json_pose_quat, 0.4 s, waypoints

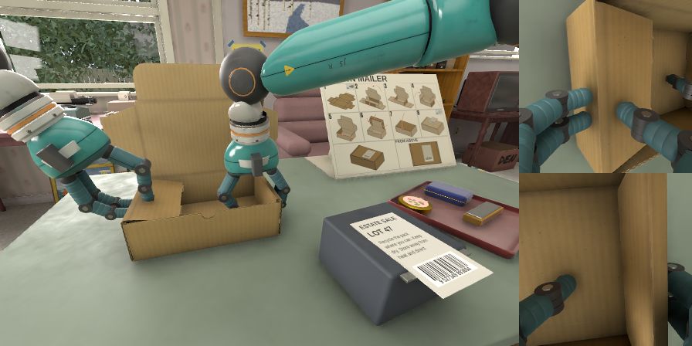R 551 -111 23, 16 -8 -98, -3 -100 8, 52, tips 0 -35 145, 12 35 147, -12 35 147. L 547 87 70, 15 -49 -86, -8 -87 49, 20, tips 0 18 143, 12 -19 145, -12 -19 145. Base. Camera 192 -24 250, 89 -24 -39, -26 -97 0
{"right": {"position": [0.551, -0.111, 0.023], "rotation": [0.041, 0.996, -0.011, 0.083], "gripper": 0.052, "thumb": [0.000, -0.035, 0.145], "index": [0.012, 0.035, 0.147], "middle": [-0.012, 0.035, 0.147]}, "left": {"position": [0.547, 0.087, 0.070], "rotation": [0.255, 0.963, -0.020, 0.086], "gripper": 0.020, "thumb": [0.000, 0.018, 0.143], "index": [0.012, -0.019, 0.145], "middle": [-0.012, -0.019, 0.145]}, "base": [0.000, 0.000, 0.000]}

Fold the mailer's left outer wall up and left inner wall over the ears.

{"right": {"position": [0.549, -0.110, 0.017], "rotation": [0.046, 0.996, -0.009, 0.080], "gripper": 0.054, "thumb": [0.000, -0.040, 0.147], "index": [0.012, 0.032, 0.146], "middle": [-0.012, 0.031, 0.147]}, "left": {"position": [0.554, 0.083, 0.045], "rotation": [0.003, 0.996, 0.004, 0.092], "gripper": 0.035, "thumb": [0.000, 0.027, 0.146], "index": [0.012, -0.025, 0.147], "middle": [-0.012, -0.025, 0.148]}}
